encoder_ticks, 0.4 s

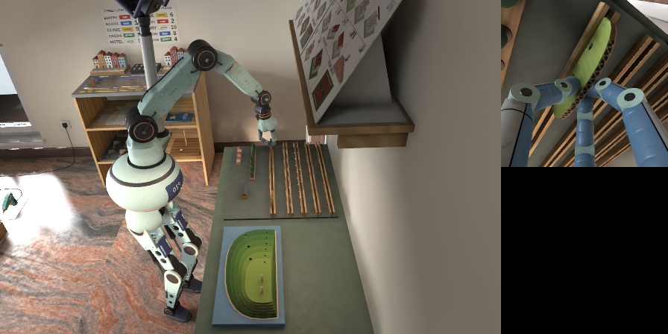R joints -41 42 96 -13 31 35, 443 366 914, 16 6 -99, 95 26 17, 1, tips 0 -13 145, 5 4 146, -5 4 145. Torso joints 320. Base. Camera 879 -1192 1909, -27 77 -57, 95 30 -6
1584,2526,3136,1905,2396,2448,1,0,-13,145,5,4,146,-5,4,145,320,0,0,2048

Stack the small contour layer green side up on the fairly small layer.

1584,2513,3137,1908,2406,2445,30,0,12,129,-25,-14,117,24,-14,118,320,0,0,2048
